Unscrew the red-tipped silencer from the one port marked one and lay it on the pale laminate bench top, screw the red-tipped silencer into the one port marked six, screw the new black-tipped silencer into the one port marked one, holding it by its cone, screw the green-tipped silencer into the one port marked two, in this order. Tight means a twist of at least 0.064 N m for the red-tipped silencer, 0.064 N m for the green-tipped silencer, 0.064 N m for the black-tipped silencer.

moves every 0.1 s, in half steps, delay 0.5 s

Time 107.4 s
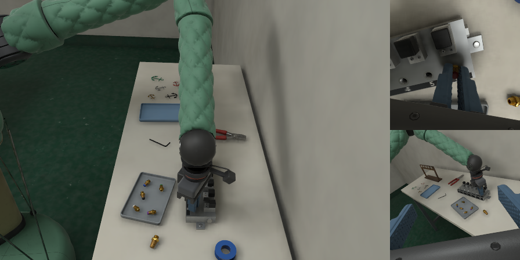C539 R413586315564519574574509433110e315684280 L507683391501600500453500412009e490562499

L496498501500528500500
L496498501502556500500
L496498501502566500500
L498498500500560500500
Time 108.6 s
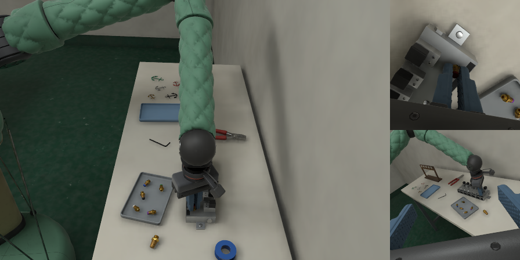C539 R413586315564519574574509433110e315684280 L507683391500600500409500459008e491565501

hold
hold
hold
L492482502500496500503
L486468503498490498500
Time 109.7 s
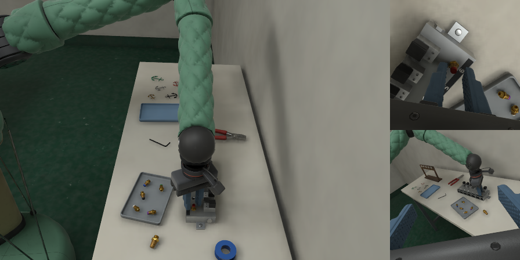C539 R413586315564519574574509433110e315684280 L506681392501600499410500456024e490564503

L475490505492440481500e502484471
L473492506494438481500e505484458
L473492506496438480500e509482445
L473492506498438480500e510482432
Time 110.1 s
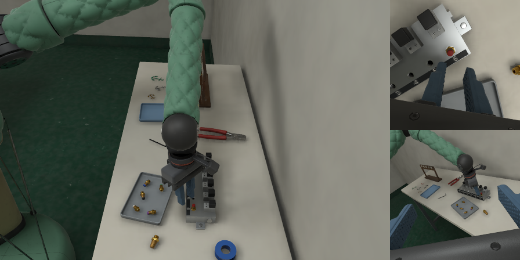C539 R413586315564519574574509433110e315684280 L501677393511599491436500423024e487561509

L475494505500440482500
L473498508502438481500
L475496505506440480500
L473496506508438482500
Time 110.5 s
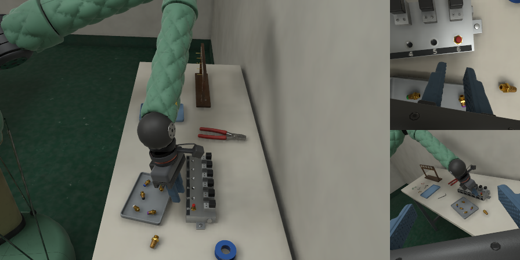C539 R413586315564519574574509433110e315684280 L496675394528596493476500403024e487558507

L475496505509440484500e504496403
L473498508511438483500e504504405
L473500510513440485500
L475500507515440486500
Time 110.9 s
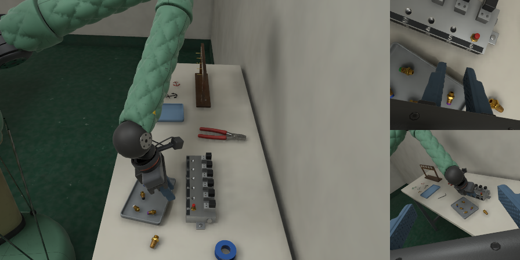C539 R413586315564519574574509433110e315684280 L492675395540591506516500401024e488553493

L473500508516440488500
L473502508516440490500
L475502509517438494500
L475504509520440496500e508534451
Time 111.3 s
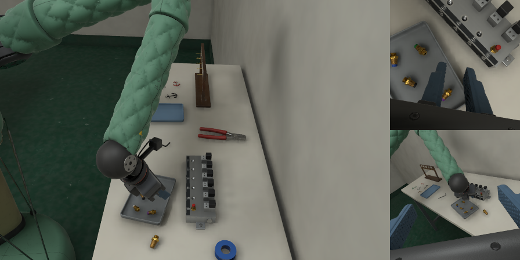C539 R413586315564519574574509434110e315684280 L487675397543584532559500419024e488550474

L475506509520442498500e512542461
L475508509518440500500
L476510511516444501500
L478514513516450501500
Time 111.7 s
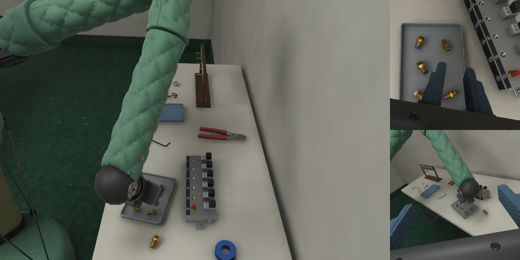C539 R413586314564519574574509433110e315684280 L481676398528574561591499459024e487551458

L482516512511468502500
L486518509
L491510506500498500500
hold
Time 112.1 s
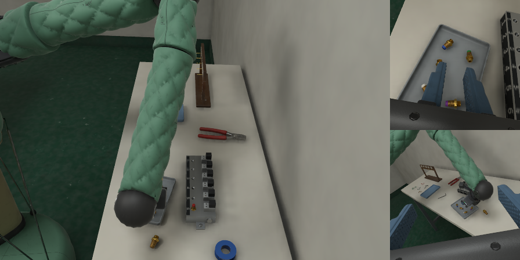C539 R413586314564519574574509433110e315683280 L475677400497564577600500504024e489557452

R496498501
hold
hold
L497502505
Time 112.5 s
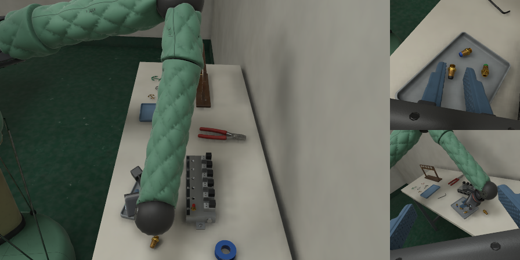C539 R413586315564519574574509433110e315683280 L472681402477557579596500528024e491562451

L495508507
L496518511500498500500
L495524513
L496522511
L497512505
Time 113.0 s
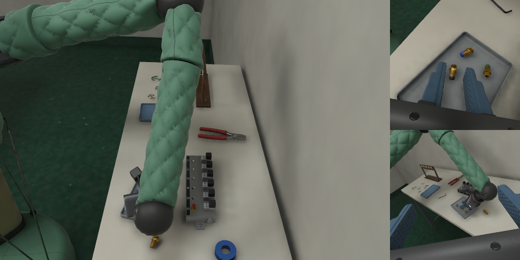C539 R413586315564519574574509433110e315684280 L471682403477557578596500529024e491562451

L498506502
L498502502
L498500500
hold
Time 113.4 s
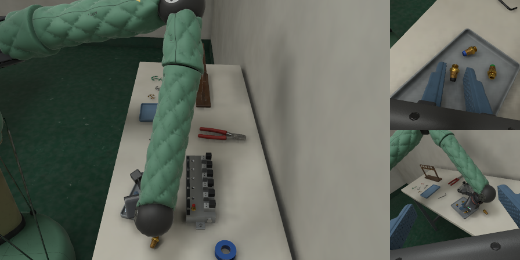C539 R413586315564519574574509433110e315684280 L471687405476557578596500530024e492565452

hold
hold
L498498502500500500475
hold
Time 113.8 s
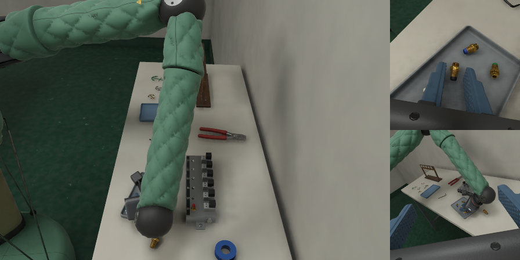C539 R413586315564519574574509433110e315684280 L471688405476557578596500530024e492566451

hold
hold
hold
hold
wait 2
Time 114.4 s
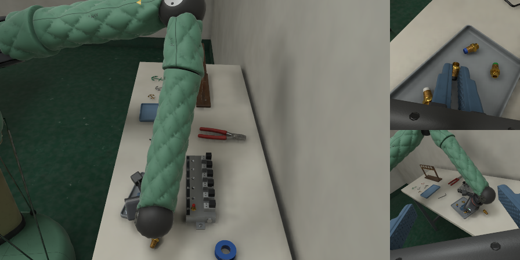C539 R413586315564519574574509433110e315684280 L471689405476557578596500529008e492566451

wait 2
L503482505498498498500
L511466512493494497500
L519462522477482491500
L525466529462470484500
R499496504 L530470534455464479500
L532474534456462477500
L533478532457462472500
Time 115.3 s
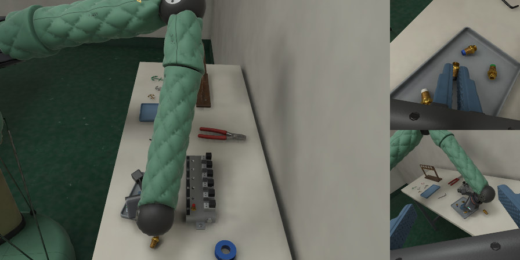C539 R413586314564519574574509433110e315684280 L471688406476558578595500530008e492565452

R497498497 L531480530461462470500
R495498497 L529482531464464467500
L532484534465464462500
L532484534469464460500
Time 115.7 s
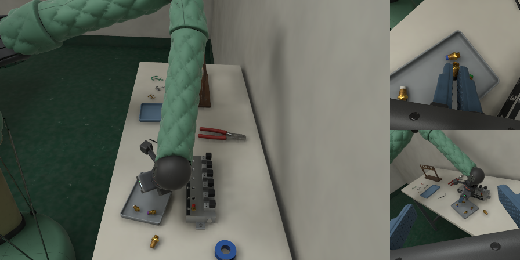C539 R412586315564519574574509433110e315684280 L478680412470580551586500551008e492559481

L532486534470462457500e460564617
L531488532474462456500
L531492532476464456500
R498498498 L531492532480464453500
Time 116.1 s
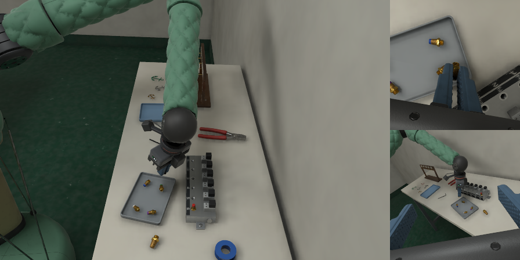C539 R413586315564519574574509433110e315684280 L485677419481597517568500573008e485562517

L530492534483462450500
L530494536489462449500e483568534
L530498536493462448500e499528504
L528502533496466452500e518462471
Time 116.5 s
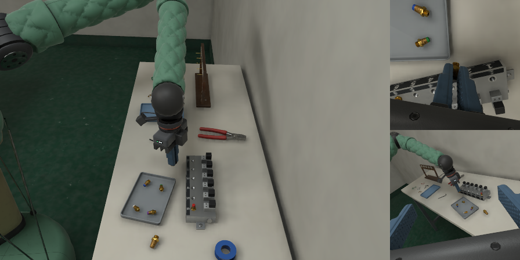C539 R413586315564519574574509433110e315684280 L492675426507600496547500588008e475576546

L525506529499470457500e533428452
L519510522500480473500
L512514516501492487500
L504508511
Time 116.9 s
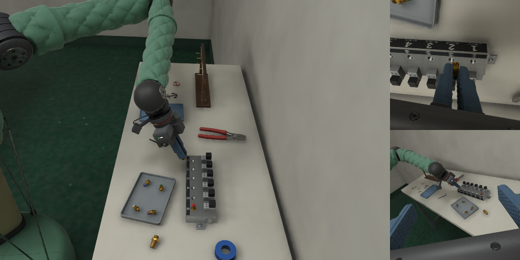C539 R413586315564519574574509433110e315684280 L500674433548587491517501599008e467599561

hold
hold
hold
L498500500
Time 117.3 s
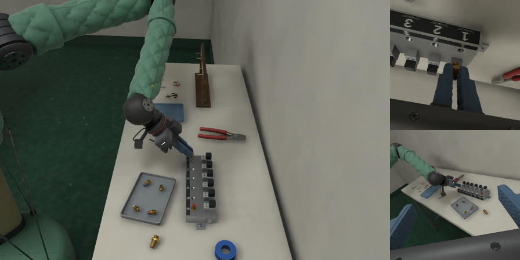C539 R413586314564519574574509434110e315684280 L505676438570572501498500600008e470594557

L498506500
L498514500
L498518502
L498512502
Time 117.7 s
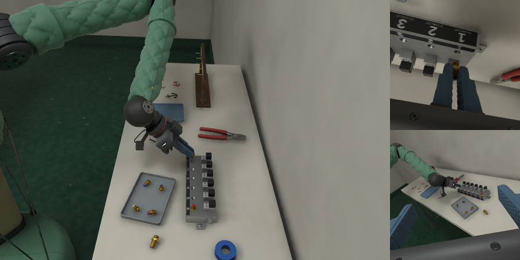C539 R413586315564519574574509433110e315684280 L505678439570571501498500600008e470594556

L496504501
hold
L498498502
hold
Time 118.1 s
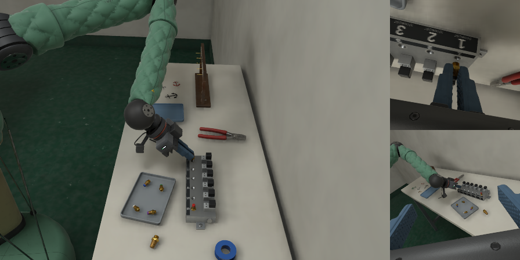C539 R413586315564519574574509433110e315684280 L506680439570571502498500600008e472592554

hold
L498498500500498500514
hold
hold
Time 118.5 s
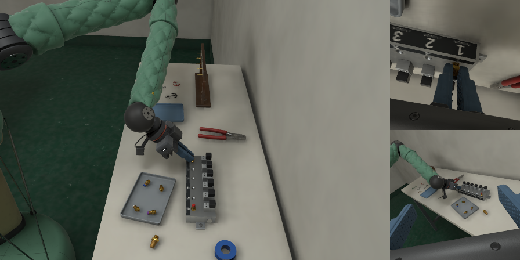C539 R413586315564519574574509433110e315684280 L506682439571571501498500600008e473591553

hold
L498498502
hold
hold
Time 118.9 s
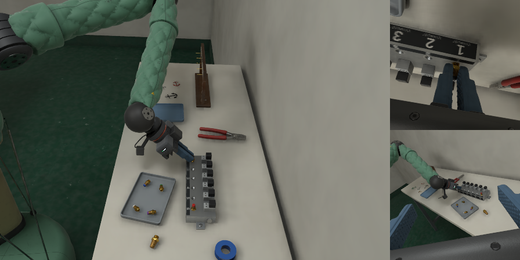C539 R413586315564519574574509433110e315684280 L506682439571571502498500600008e473590552

L496496501
hold
hold
hold
